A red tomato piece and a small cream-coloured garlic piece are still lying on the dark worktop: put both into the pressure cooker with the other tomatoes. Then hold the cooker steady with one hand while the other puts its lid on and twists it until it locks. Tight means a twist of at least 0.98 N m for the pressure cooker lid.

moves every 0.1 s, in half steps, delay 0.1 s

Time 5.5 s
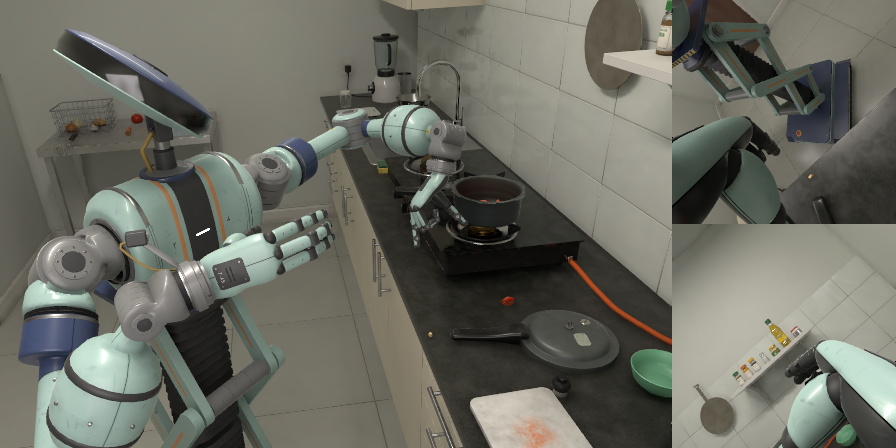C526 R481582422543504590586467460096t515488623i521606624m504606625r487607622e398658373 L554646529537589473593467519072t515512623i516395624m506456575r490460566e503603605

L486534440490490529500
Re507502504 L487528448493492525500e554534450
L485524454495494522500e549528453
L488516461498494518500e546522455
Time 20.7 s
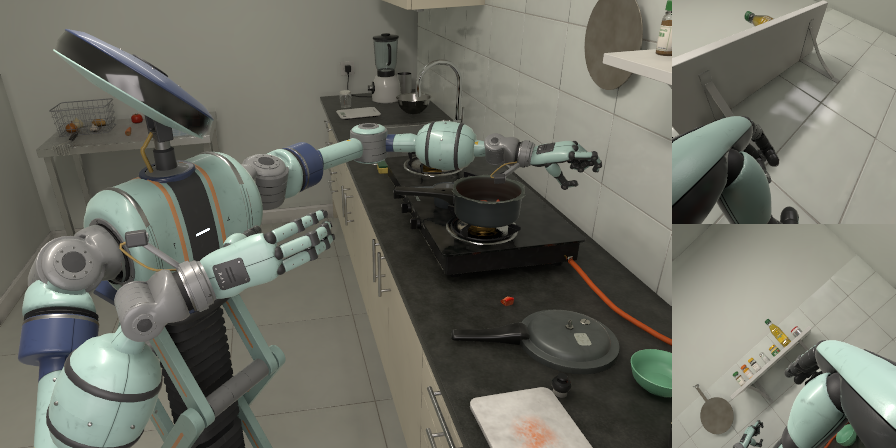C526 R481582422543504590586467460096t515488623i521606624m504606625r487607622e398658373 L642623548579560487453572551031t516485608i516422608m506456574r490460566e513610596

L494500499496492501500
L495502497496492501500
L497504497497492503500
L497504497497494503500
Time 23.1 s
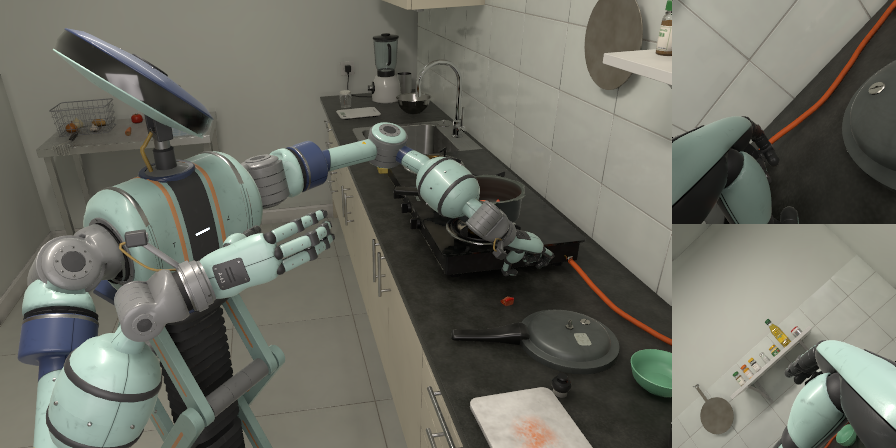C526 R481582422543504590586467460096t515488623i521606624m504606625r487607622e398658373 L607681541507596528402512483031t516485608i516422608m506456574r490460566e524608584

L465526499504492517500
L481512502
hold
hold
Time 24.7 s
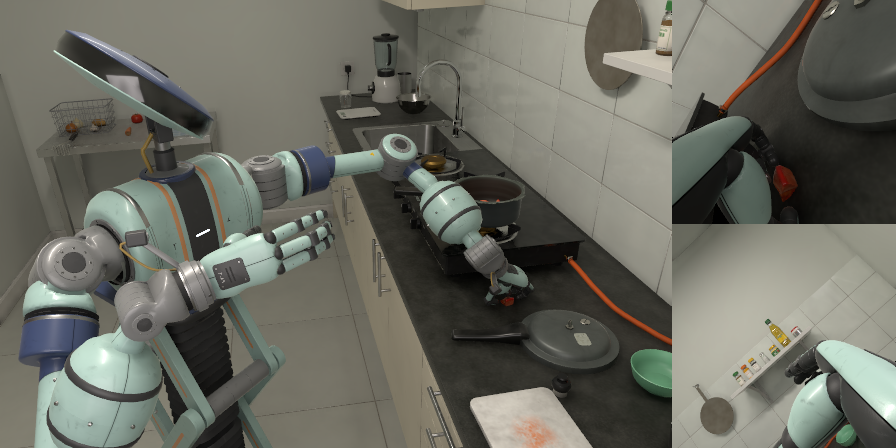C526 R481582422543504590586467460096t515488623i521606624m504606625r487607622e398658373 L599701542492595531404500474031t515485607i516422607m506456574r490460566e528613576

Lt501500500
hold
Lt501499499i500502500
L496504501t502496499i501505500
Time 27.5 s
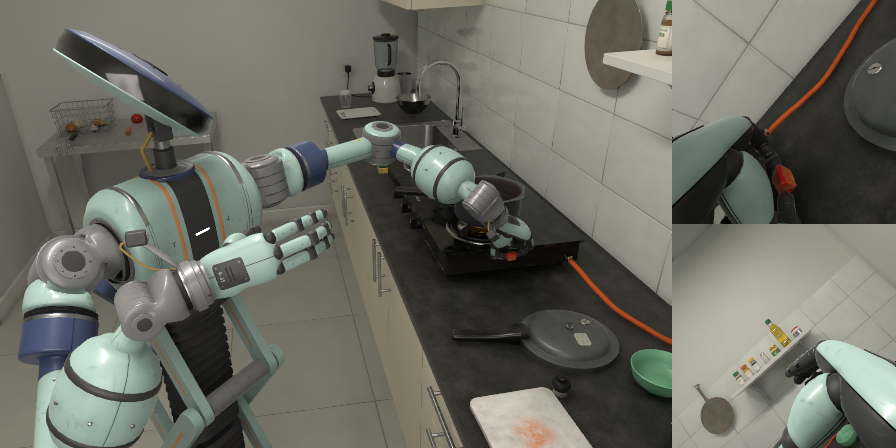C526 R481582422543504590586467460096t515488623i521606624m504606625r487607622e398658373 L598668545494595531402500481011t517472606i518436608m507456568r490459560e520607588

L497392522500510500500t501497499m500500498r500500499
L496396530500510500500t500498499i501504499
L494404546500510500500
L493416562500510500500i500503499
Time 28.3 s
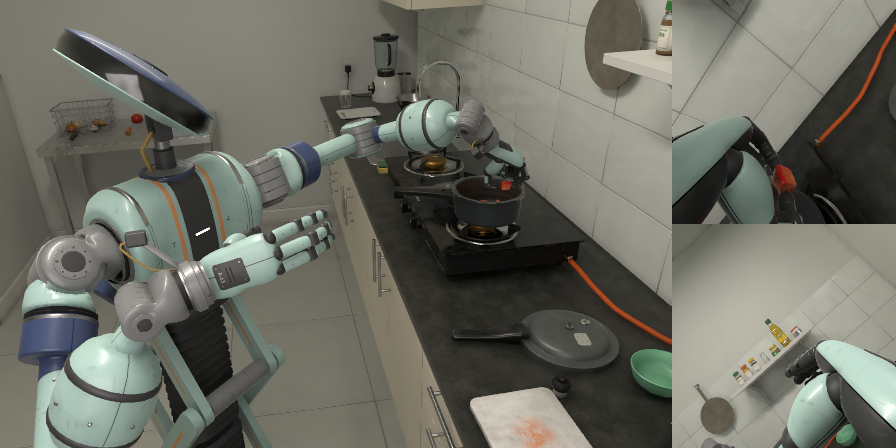C526 R481582422543504590586467460096t515488623i521606624m504606625r487607622e398658373 L597632567498595530400500496010t518471606i518436608m507456567r490459560e508608601

Re512504503 L493492601500508498500i501504498e481524514
L493500599500508498500e483522511
L495516591498508500500t500498499i501505498m500500499r500500499e484518509
L493542580500508500500m500500498r500499498e481516510
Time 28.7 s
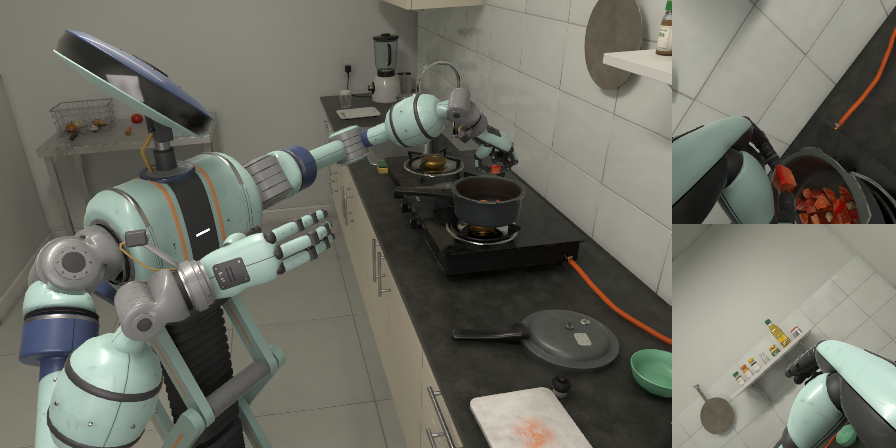C526 R481581422543504590586467460096t515488623i521606624m504606625r487607622e398658373 L596631588501596529400500502010t518471606i518436608m507456567r490459560e500615607

L494564556
L495576534500504500500r500499498
L498576520
L497570514t499499499i500503499r500501500
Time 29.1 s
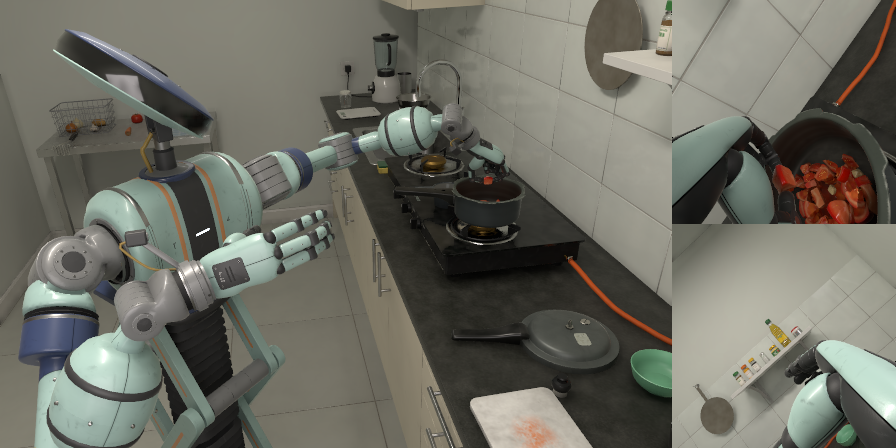C526 R481582422543504590586467460096t515488623i521606624m504606625r487607622e398658373 L595646599501596529400499506010t518471607i518436608m507456566r490457558e493620610

L496558507m500500501r500501502
L497542503m500500502e514500493
L498520502
L498504502
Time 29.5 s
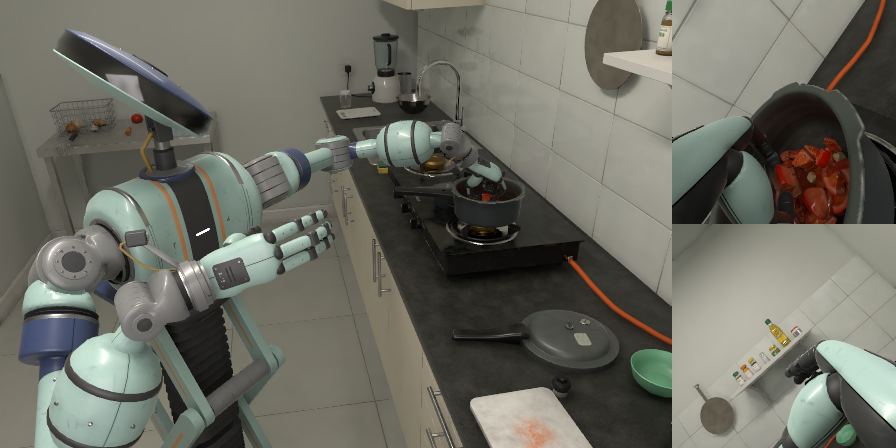C526 R481582422543504590586467460096t515488623i521606624m504606625r487607622e398658373 L595657600501596529400499506010t517471606i518436608m507456567r490458559e490622612

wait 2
Lr500500501
Lt500499500i500501500r500500501
Lt500501500i500499500r500500499
Lr500500499
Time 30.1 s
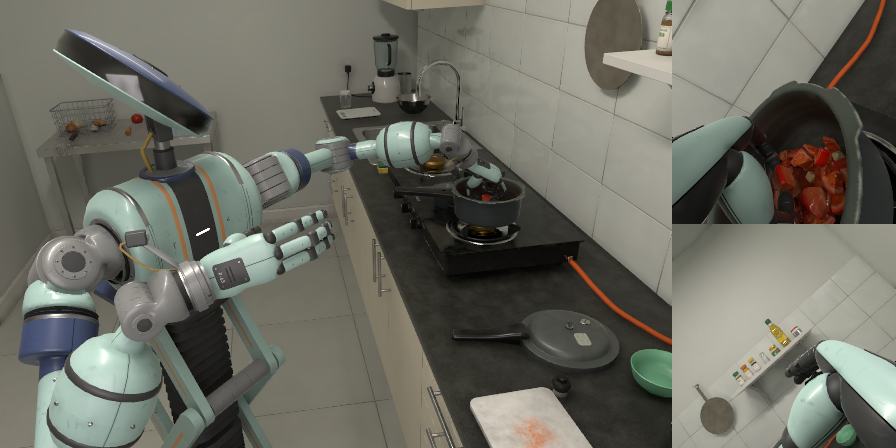C526 R481582422543504590586467460096t515488623i521606624m504606625r487607622e398658373 L595658600501596529400500506010t517471607i518436608m507456567r490458560e489622612

Lt500501500
Lt500502500i500499500
Lt500504500i500497499
Lt499508500i499492499m500500502r500501502
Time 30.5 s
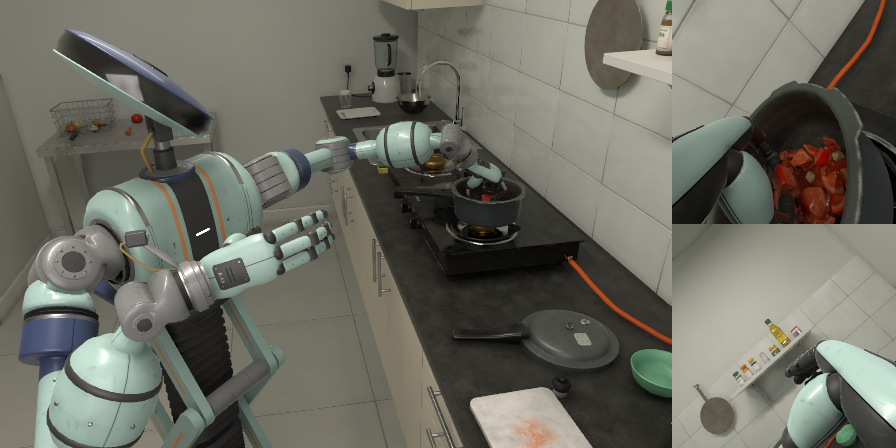C526 R481582422543504590586467460096t515488623i521606624m504606625r487607622e398658373 L595658600501596529400500506013t517473607i517435608m507456567r490458559e489622612

Lt498509501i499490500m500500504r500501504
Lt498510502i498489501m500500505r500501505
Lt498510507i498490506m500500504r500500504
Lt499510512i499490511m500500503r500500503
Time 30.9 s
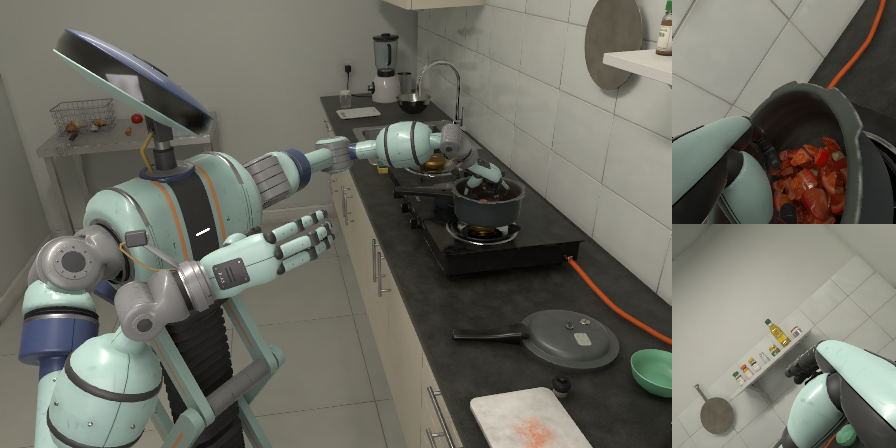C526 R481582422543504590586467460096t515488623i521606624m504606625r487607622e398658373 L595658600501596529400500506028t515483608i516424608m507456571r490460563e490622612

Lt500510514i500492514
hold
Li500497505
hold
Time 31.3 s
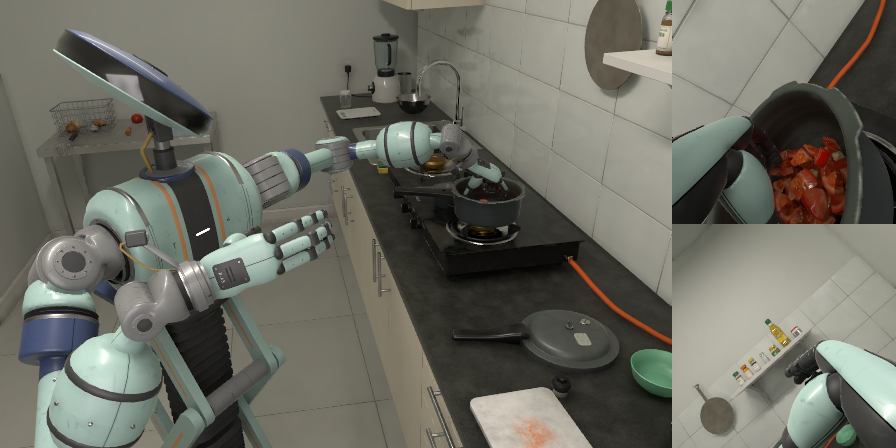C526 R481582422543504590586467460096t515488623i521606624m504606625r487607622e398658373 L595658600501596529400500506046t515496623i515412623m507456574r490460566e490622612

hold
hold
L498496502
L498482502
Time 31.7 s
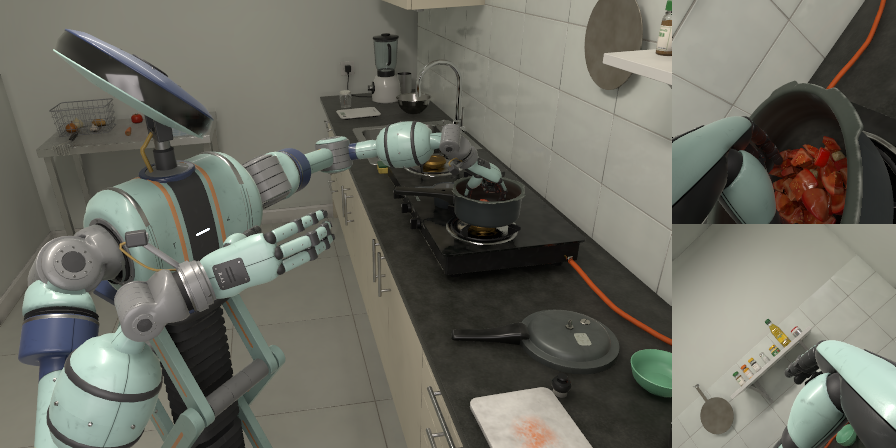C526 R481582422543504590586467460096t515488623i521606624m504606625r487607622e398658373 L595658600501596529400500506047t515496624i515411624m507456574r490460566e490622612

L498460502
L498434500500502498500
L500416498503502497500
L516414491508504490500
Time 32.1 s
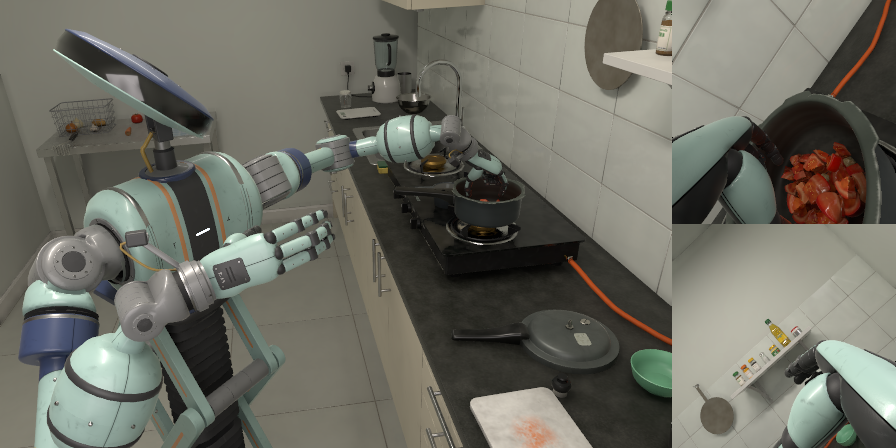C526 R481582422543504590586467460096t515488623i521606624m504606625r487607622e398658373 L595650600502596529400500507047t515496624i515411624m507456574r490460566e491621611

L532428486516506481500
L541450482521506476500
L543470481522508474500
L542480476522510474500
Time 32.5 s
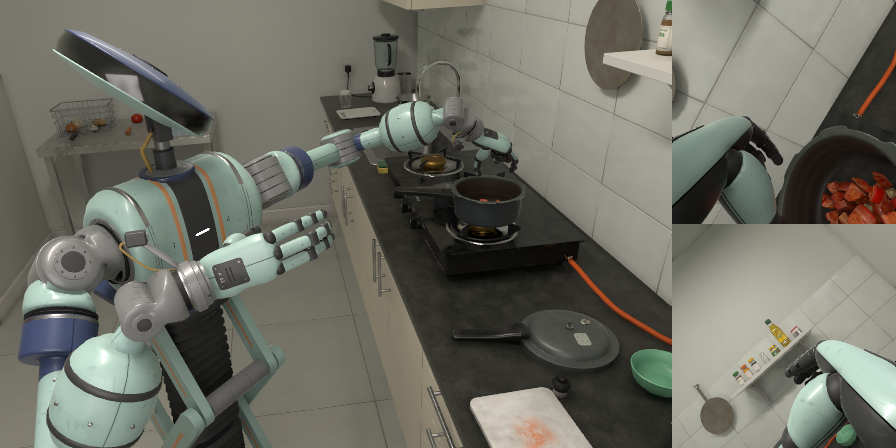C526 R481582422543504590586467460096t515488623i521606624m504606625r487607622e398658373 L602634598515591539401511511047t515496624i515411624m507456574r490460566e495618610

L540484474522512474500
L538488467522514474500e530488482
L535492458521516476500e531492480
L533492452520520476500
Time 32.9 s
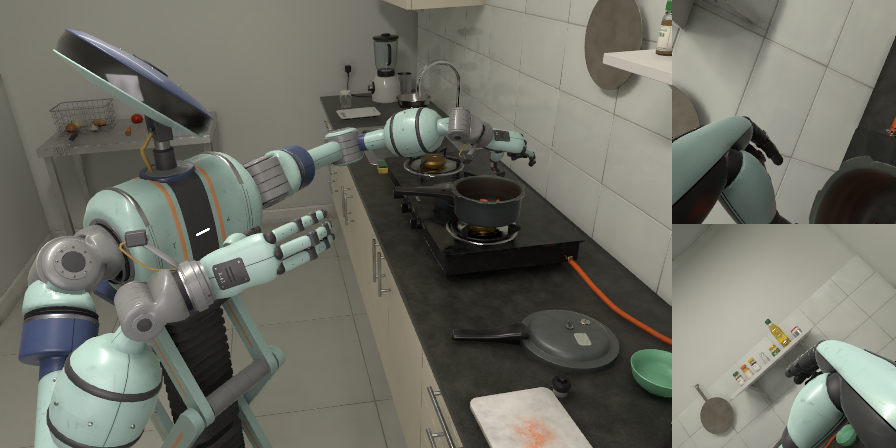C526 R481582422543504590586467460096t515488623i521606624m504606625r487607622e398658373 L612630592535579551406527523047t515496624i515411624m507456574r490460566e497616608

L527494449519522478500
L522502443518524481500
L520500437516528481500
L514504435516528483500
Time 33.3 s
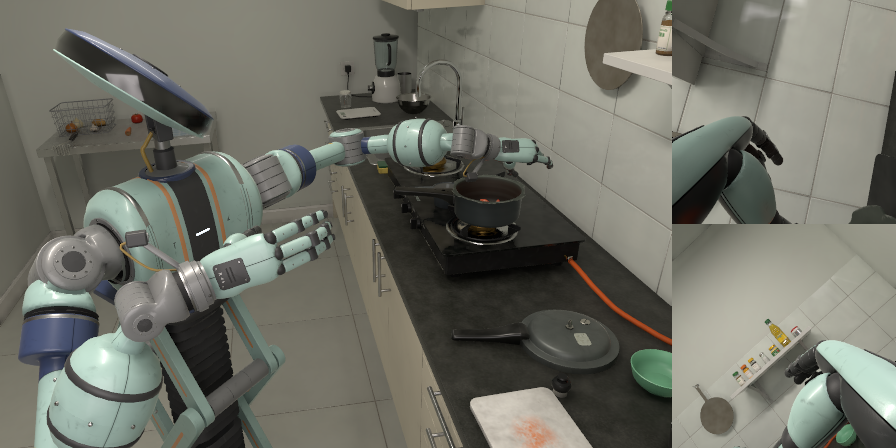C526 R481582422543504590586467460096t515488623i521606624m504606625r487607622e398658373 L620629581555563554417536542047t515496624i515411624m507456574r490460566e499616607

L508512434515530487500
L504516431515532489500
L499520430514532491500
L493526429514532493500
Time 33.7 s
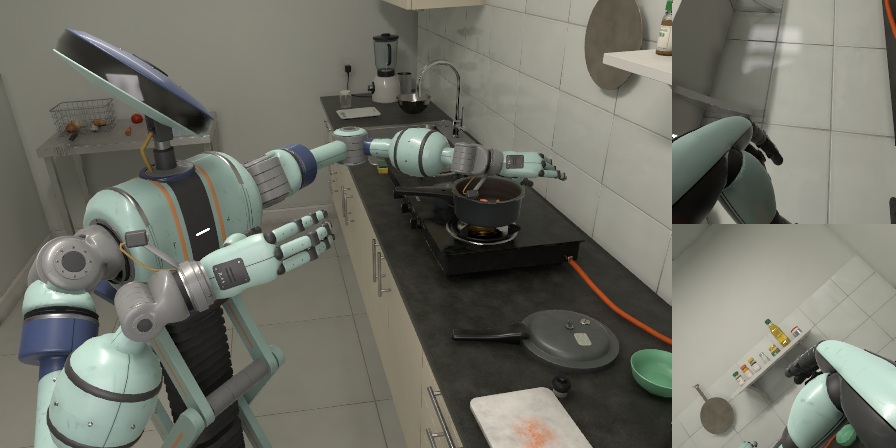C526 R481582422543504590586467460096t515488623i521606624m504606625r487607622e398658373 L624631565573550547433538563047t515496624i515411624m507456574r490460566e501615606

L487530428513532495500
L483532429513534497500
L478536430513534499500
L474540431512534501500
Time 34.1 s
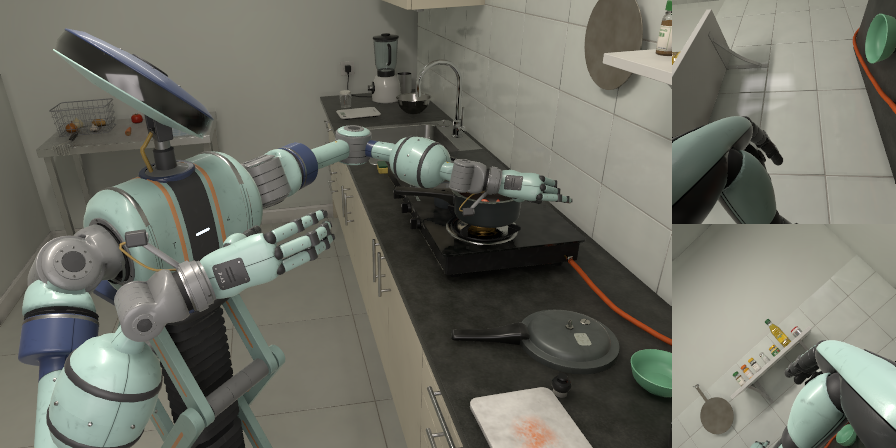C526 R481582422543504590586467460096t515488623i521606624m504606625r487607622e398658373 L622637549584543533452533581047t515496624i515411624m507456574r490460566e503614605

L469542434512534503500
L464546437512534503500
L460548440511534504500
L453550443513534507500
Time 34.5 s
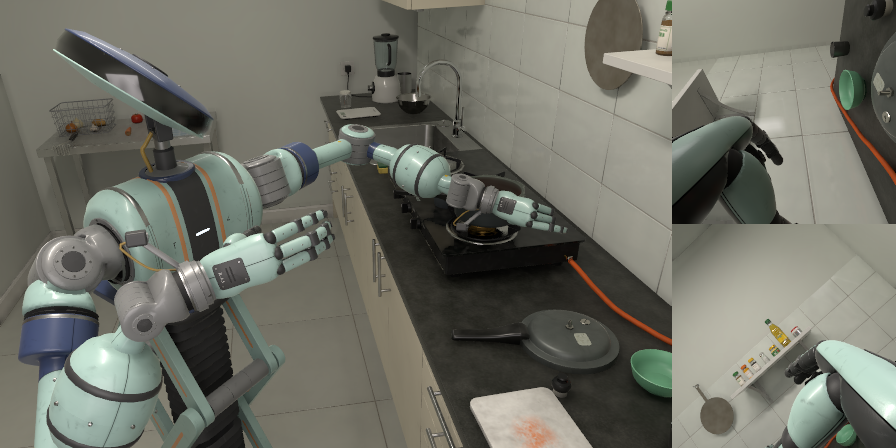C526 R481582422543504590586467460096t515488623i521606624m504606625r487607622e398658373 L617647533590541514474524594047t515496624i515411624m507456574r490460566e505613603

L450552448513532507500
L446554454512532509500
L444554455512532511500
L442554457512530511500
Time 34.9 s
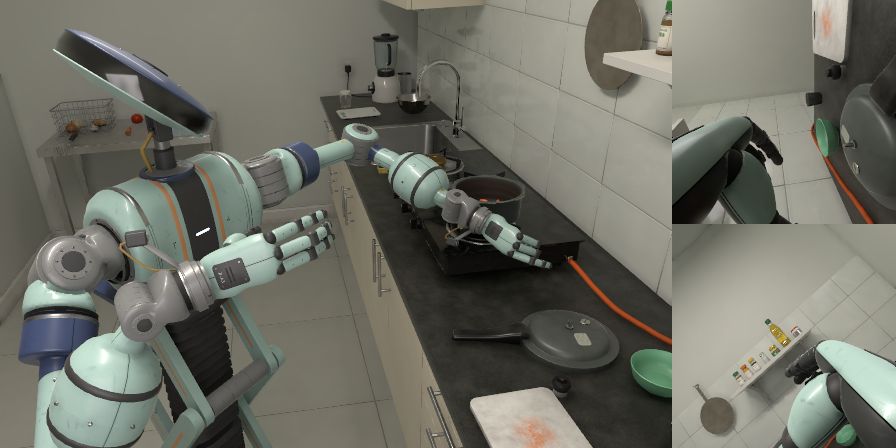C526 R481582422543504590586467460096t515488623i521606624m504606625r487607622e398658373 L607660520589546497497514599047t515496624i515411624m507456574r490460566e506613602

L444554457514530511500
L445554460514530511500
L449550462512528511500
L459540473509520508500
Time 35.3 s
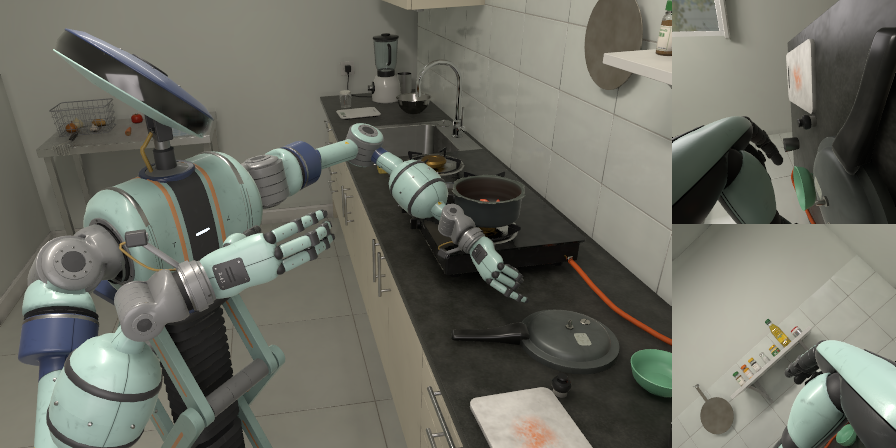C526 R481582422543504590586467460096t515488623i521606624m504606625r487607622e398658373 L595673510582554482519504598047t515496624i515411624m507456574r490460566e510612599

L471524482505514505500
L486510491503508503500
L494498499
L498494502
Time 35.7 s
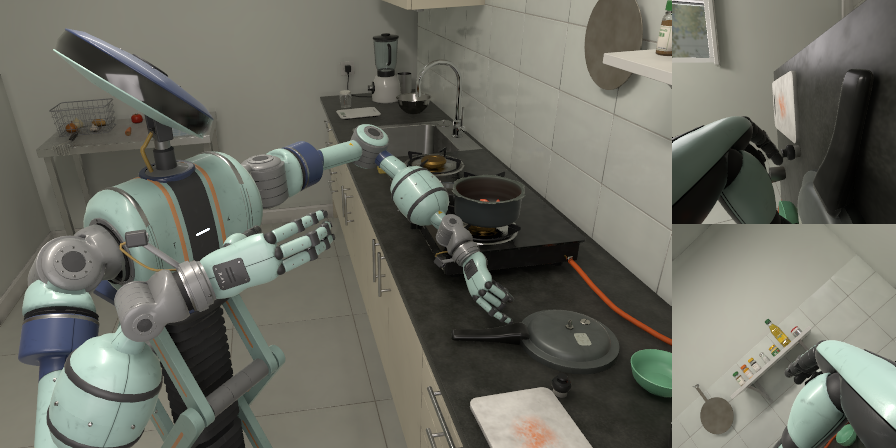C526 R481582422543504590586467460096t515488623i521606624m504606625r487607622e398658373 L589681505578558476530500595047t515496624i515411624m507456574r490460566e512612597

hold
hold
hold
L498492502
L498490502
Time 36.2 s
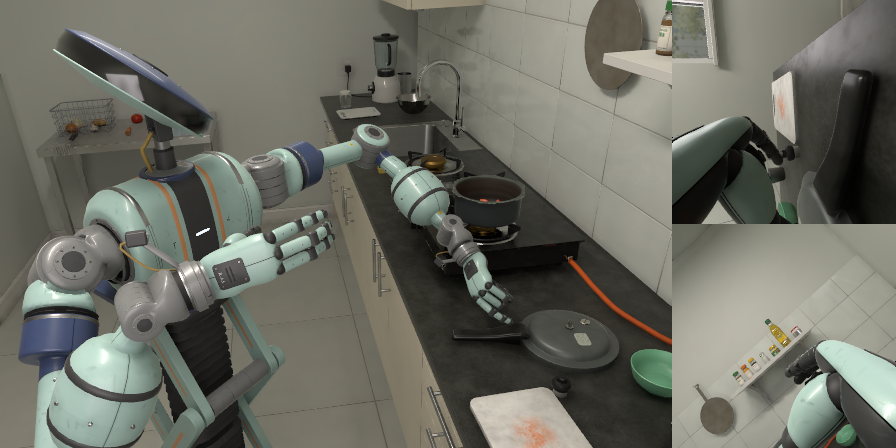C526 R481582422543504590586467460096t515488623i521606624m504606625r487607622e398658373 L589681505577558476530500595047t515496624i515411624m507456574r490460566e513612597

hold
hold
hold
L495492503
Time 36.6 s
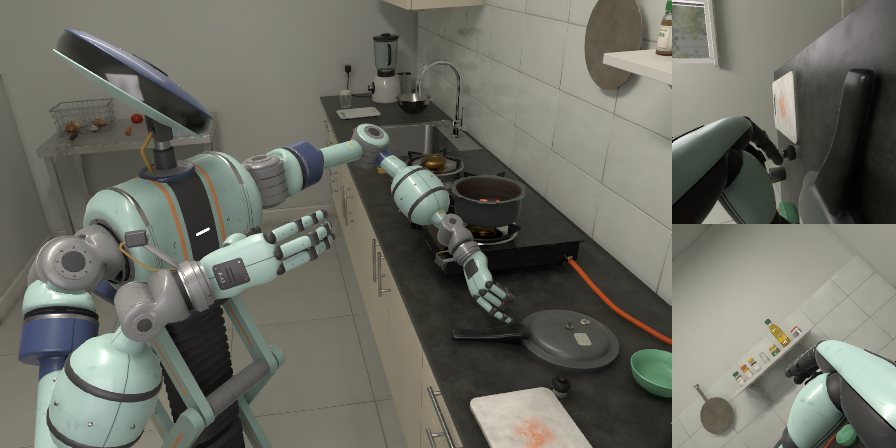C526 R481582422543504590586467460096t515488623i521606624m504606625r487607622e398658373 L589680505577558476530500595047t515496624i515411624m507456574r490460566e513612597

Lt500502500i501498500m499500504r500501501
Lt500507501i502492502m499499521r500502514
Lt500512500i504490501m498478542r499493538
Lt500513500i505487500m498445545r497456553
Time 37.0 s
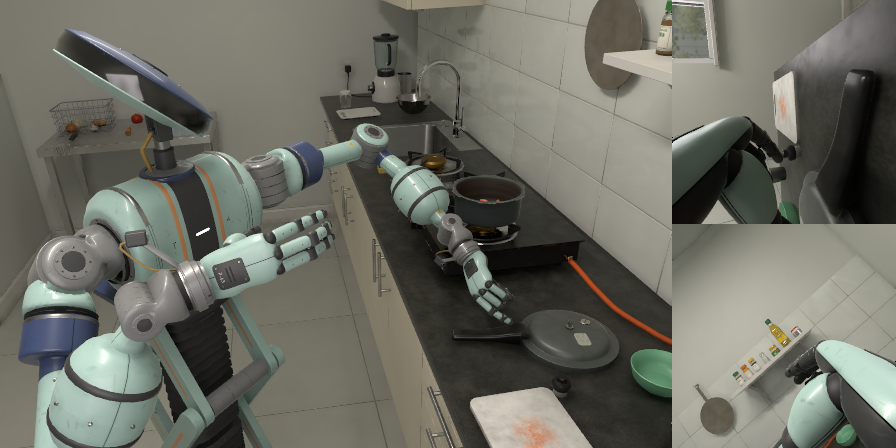C526 R481582422543504590586467460096t515488623i521606624m504606625r487607622e398658373 L589680505577558476530500595055t515501624i516405625m506457588r490462574e512612597

Lt500509499m499446529r498438541
Lm500461509r499448517
Lm500482500r500470500
Lt500501500r500487498
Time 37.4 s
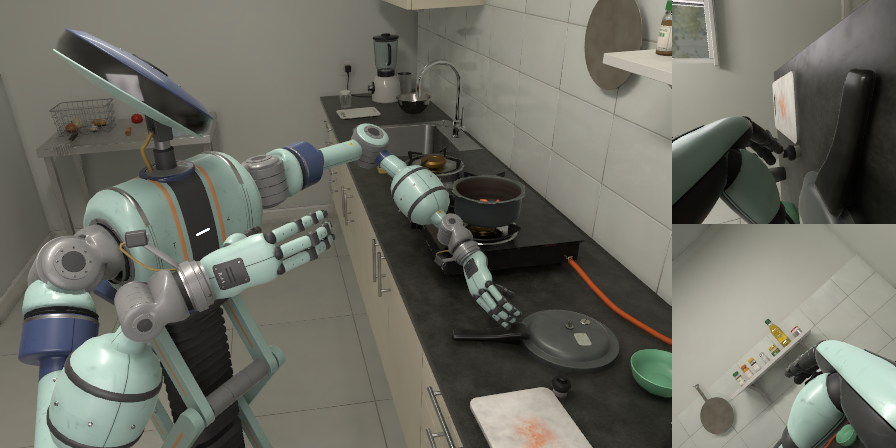C526 R481582422543504590586467460096t515488623i521606624m504606625r487607622e398658373 L589680505577558476530500595096t515512623i521395624m504400626r488403623e512612597

L497496503t500498500i500506501m500501499r500499499
L498510502t500495501i500509501m500508499r500507499
L498524502t500491502i500511501m500511500r500511500
L496534501t500489501i500510500m500511500r500511500
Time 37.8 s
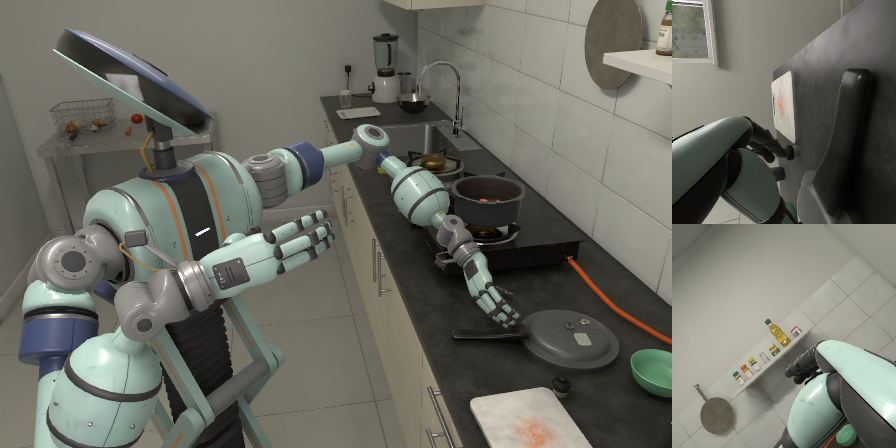C526 R481582422543504590586467460096t515488623i521606624m504606625r487607622e398658373 L589682505577558476530500595093t515509624i521402625m504400625r488401622e513612597

L496540501t500489500i500511500m500511500r500511500
L493544503500500502500t500493499i500511500m500511500r500511500
L491546504t500495499i500510500m500511500r500510500
L492540507t500494500i500505500m500505500r500505500
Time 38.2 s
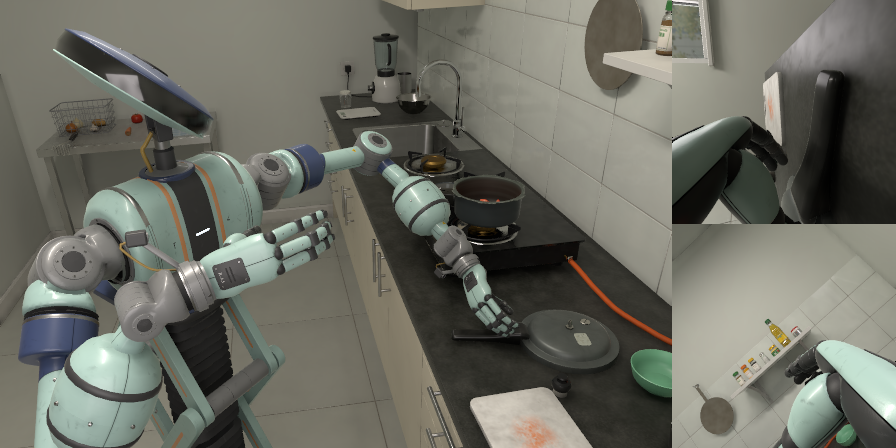C526 R481582422543504590586467460096t515488623i521606624m504606625r487607622e398658373 L589690505577559476530500595066t515497624i521416625m504414625r488415622e514617595

L491536504500500500500t500491500i500503500m500505500r500504500
L491524504t500496500i500503500m500501500
L491512504t501483499i500512499m500507499
Lt500499500i500501500m500501500
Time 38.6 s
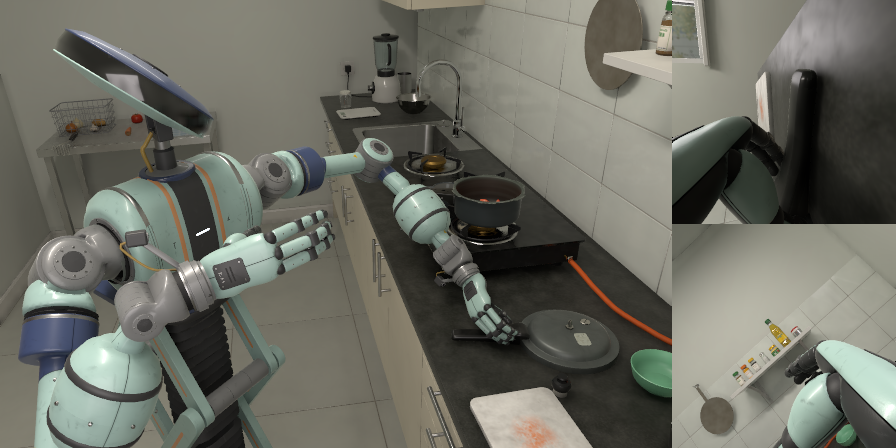C526 R481582422543504590586467460096t515488623i521606624m504606625r487607622e398658373 L589695505577559476530500595054t515489625i521421625m504420625r488420622e514621594

Lt500499500
hold
Lt500501500
hold
L491506504
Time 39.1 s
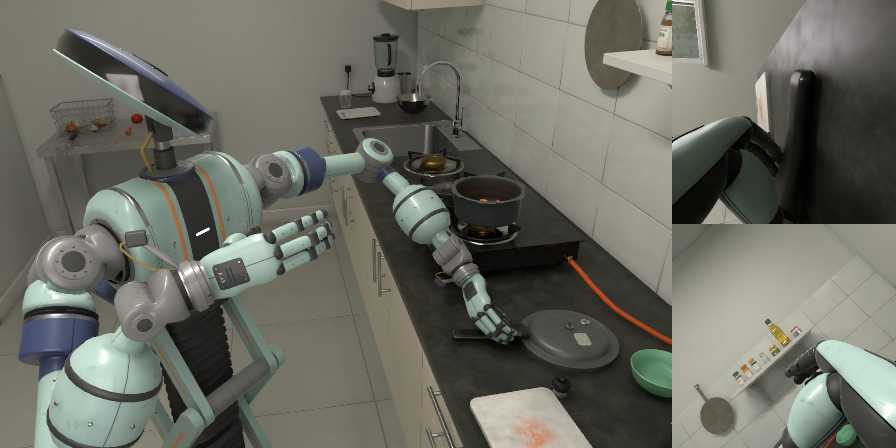C526 R481582422543504590586467460096t515488623i521606624m504606625r487607622e398658373 L589695505577559476530500595050t515486625i521421625m504421625r488420622e514621594

L491508504
hold
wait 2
Lt500496500i500503500m500503500r500504500
Lt500495500i500505500m500505500r500505500
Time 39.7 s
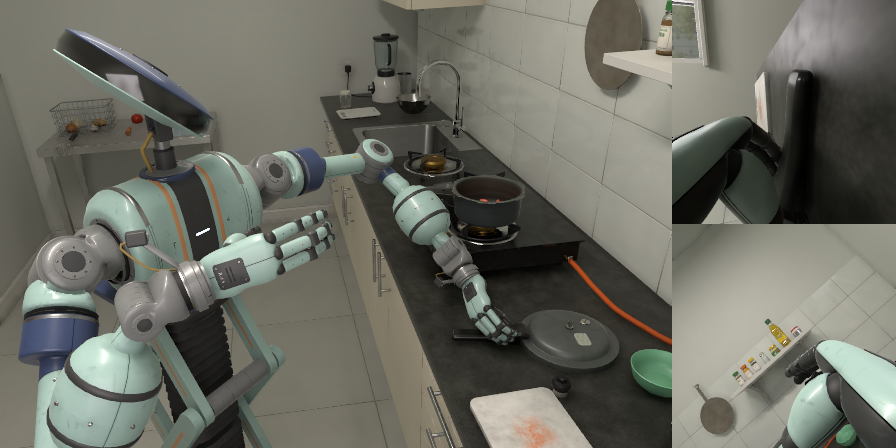C526 R481582422543504590586467460096t515488623i521606624m504606625r487607622e398658373 L589696505577559476530500595049t515486625i521421625m504421625r488420622e514621594

Lt500495500r500505500
Lt500495500i500505500m500505500r500505500
Lt500496500i500505500m500505500r500505500
Lt500496500i500505500m500505500r500505500
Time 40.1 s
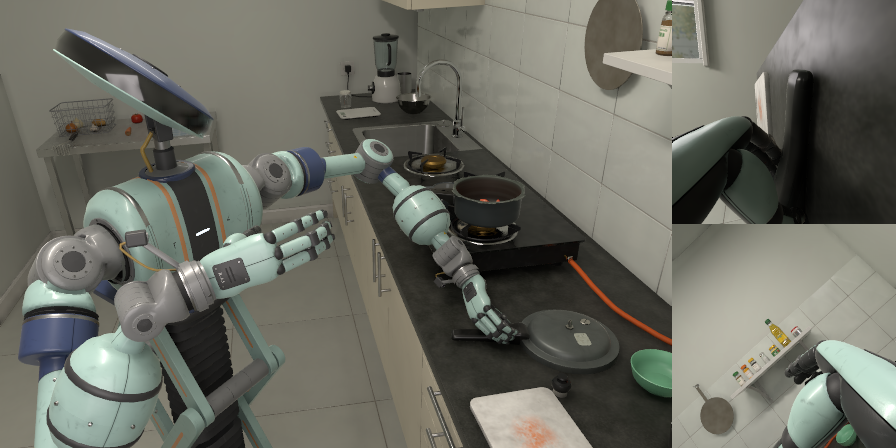C526 R481582422543504590586467460096t515488623i521606624m504606625r487607622e398658373 L589696505577559476530500595038t515480625i521427625m504427625r488427622e514621594

Lt500496500i500502500m500499500r500505500
Lt500493498i500504499m500502499r500505500
Lt502476493i500513497m500507498
Lt504461484i500523492m500513496
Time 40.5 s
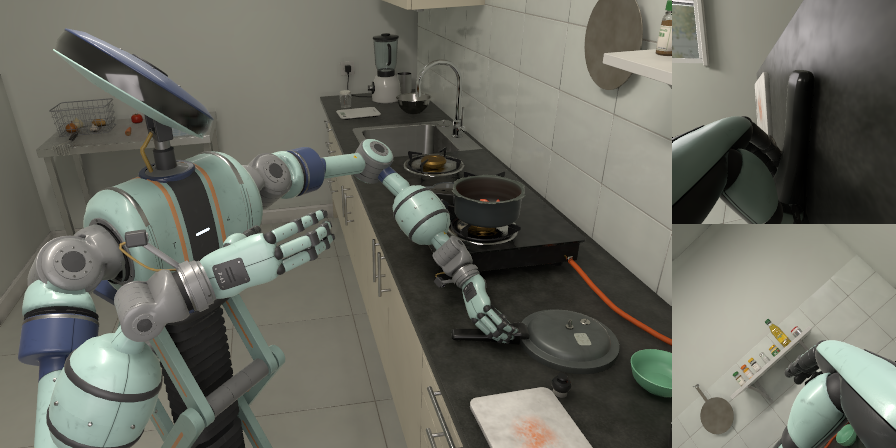C526 R481582422543504590586467460096t515488623i521606624m504606625r487607622e398658373 L589696505577559476530500595033t515477624i521430625m504428625r488433622e514621594

Lt505458481i499526490m500514495
Lt504458481i499527490m501515495
Lr500502500
Lm501516495
hold
L489502504498500498500
L487498503496500491500
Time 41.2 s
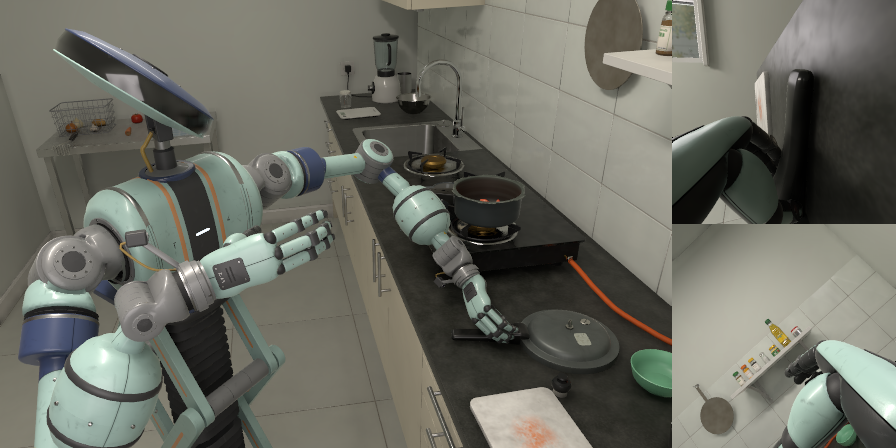C526 R481582422543504590586467460096t515488623i521606624m504606625r487607622e398658373 L589696505577560476530500595029t516474624i522431625m505429625r488436622e514622594

L487494505495500487500e497526497
L485492505495502485500e494526499
L487484503494502482500
L485486505494500482500
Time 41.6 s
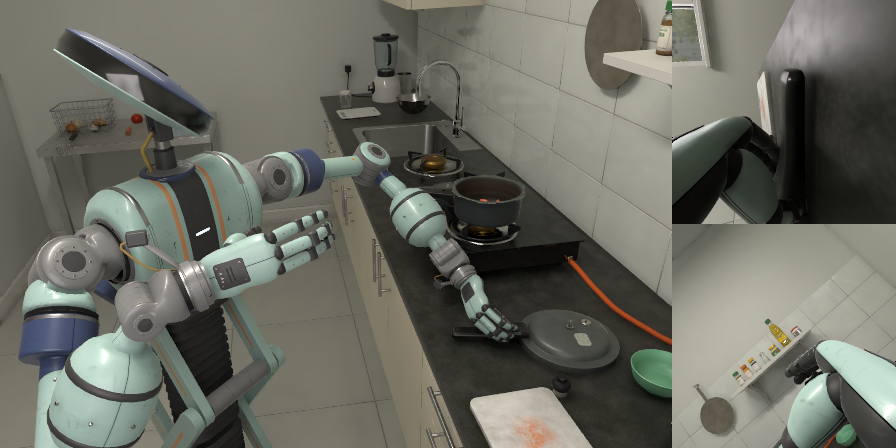C526 R481582422543504590586467460096t515488623i521606624m504606625r487607622e398658373 L589694505581553474531500595029t516474624i522431625m505429626r488436622e512624596

L489484506494498482500
L490476508494498478500
L491456506493498474500
L491438506491496474500
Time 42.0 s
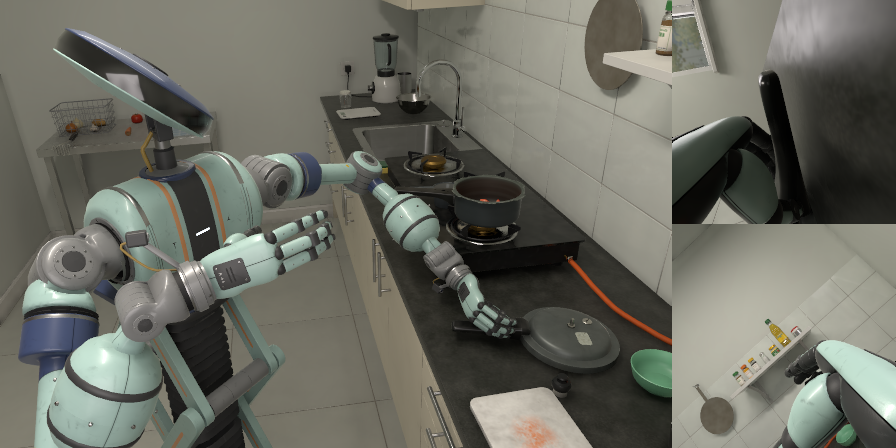C526 R481582422543504590586467460096t515488623i521606624m504606625r487607622e398658373 L589691505587541472531500595029t517474624i523431625m504429626r488436622e506632598

L492426509491494474500
L494416509493490476500
L491412512497482485500e455578488
L488408518498474491500e451602471
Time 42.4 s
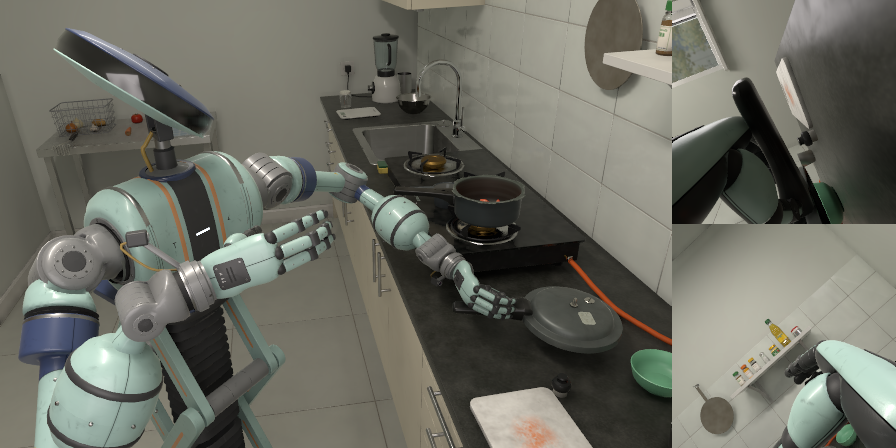C526 R481582422543504590586467460096t515488623i521606624m504606625r487607622e398658373 L588677505593525474527500596028t517474624i523431625m504431625r488436622e496641602

L485404521499470494500e458614450
L486400526499466494500
L486398526501464496500
L486404526500462498500
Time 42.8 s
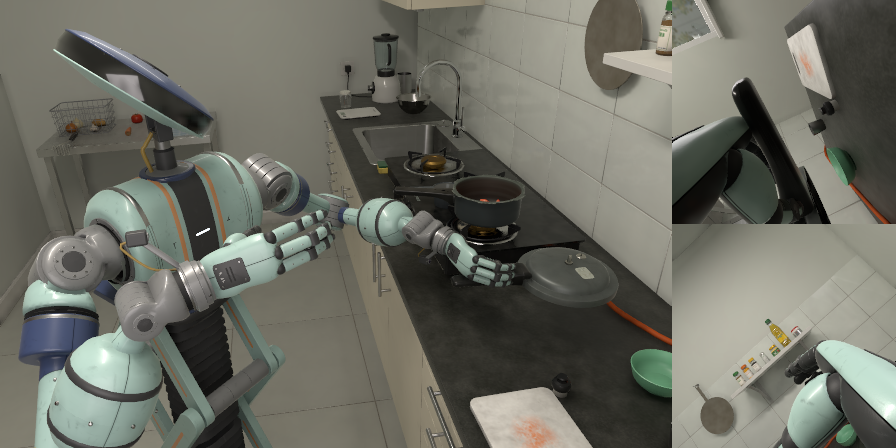C526 R481582422543504590586467460096t515488623i521606624m504606625r487607622e398658373 L587658510597522495505500600028t517474624i523431625m504431625r488436622e485661596

L490414529499462496500
L493428533499462496500e545528434
L496442538501462496500e544520440
L497456542501464496500e541510450
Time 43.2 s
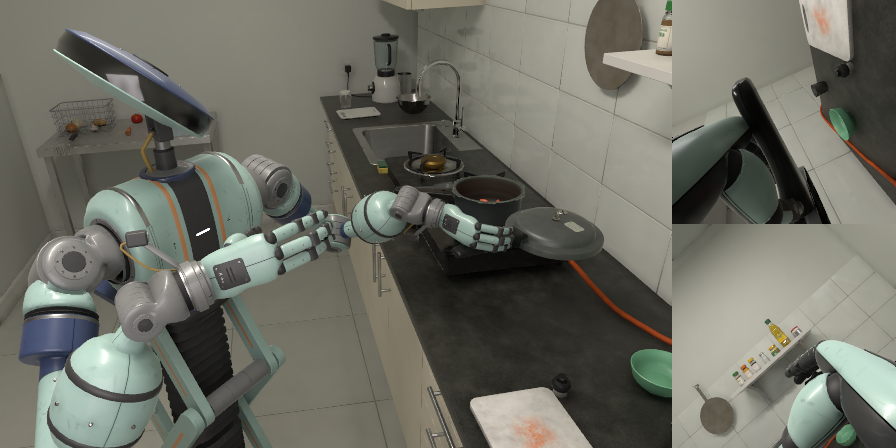C526 R481582422543504590586467460096t515488623i521606624m504606625r487607622e398658373 L585640517595522522477500597028t517474624i523431625m504431625r488436622e489670584

L502468547501464496500
L504478550500464498500
L506486550500464498500
L507494553502462498500
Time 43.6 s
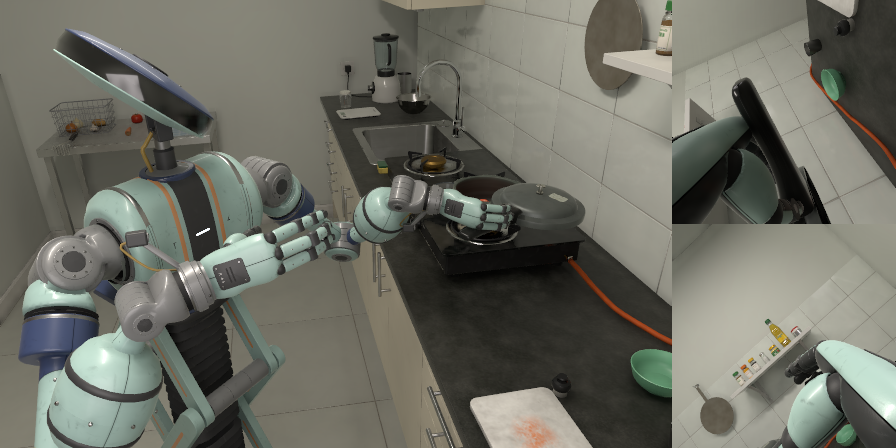C526 R481582422543504590586467460096t515488623i521606624m504606625r487607622e398658373 L585633528585522547452500587028t517474624i523431625m504431625r488436622e495672576

L508498557502462498500
L510498557503464497500
L510500557503464497500
L510500557502464498500
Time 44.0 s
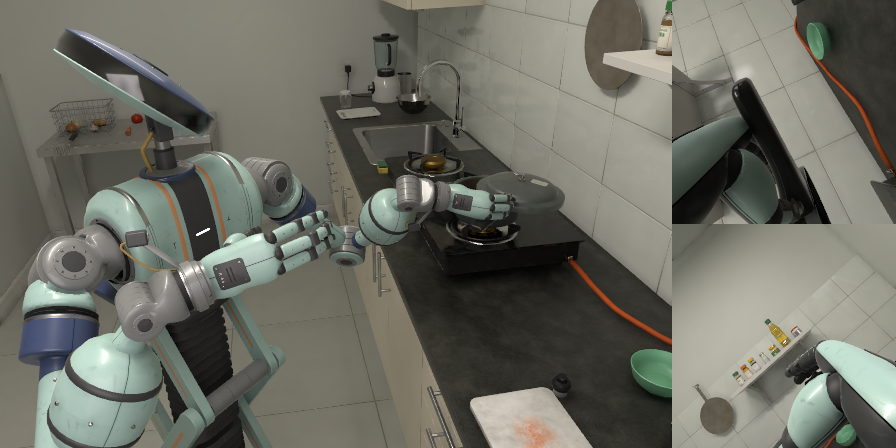C526 R481582422543504590586467460096t515488623i521606624m504606625r487607622e398658373 L587632540569522569429500571028t517474624i523431625m504431625r488436622e498673572

L509502561502464498500i497528489
L509504565502464498500
L507508565502470498500
L504508560502478498500
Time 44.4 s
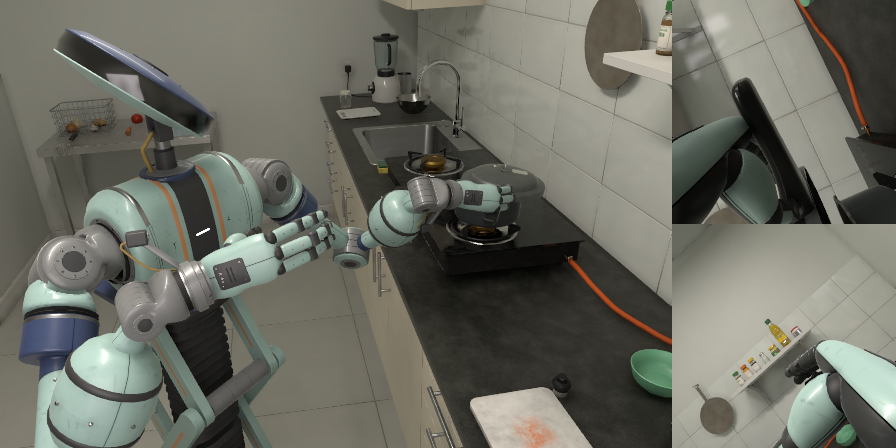C526 R481582422543504590586467460096t515488623i521606624m504606625r487607622e398658373 L589633554548522585413500549028t517474624i524431625m504431625r488436622e500673569

L499510551502484498500
L498506540502490498500
L497504522
hold
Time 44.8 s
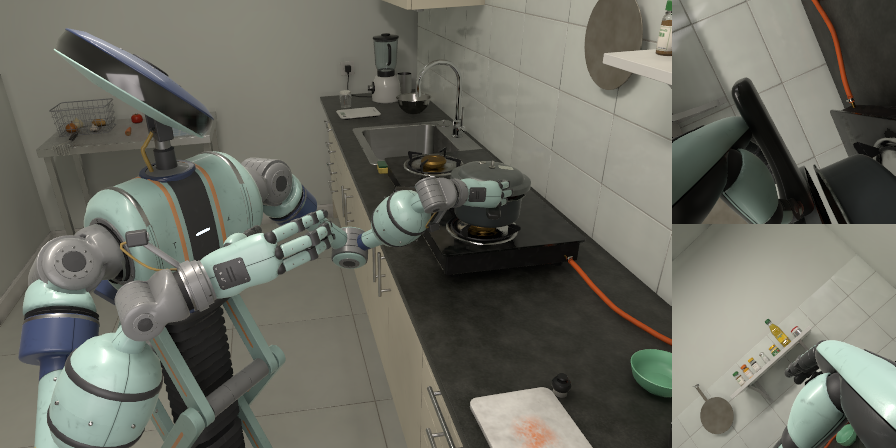C526 R481582422543504590586467460096t515488623i521606624m504606625r487607622e398658373 L590636565536522591407500537028t517474624i524431625m505431625r488436622e499673571

hold
L496496501504500499500
L496496501
hold
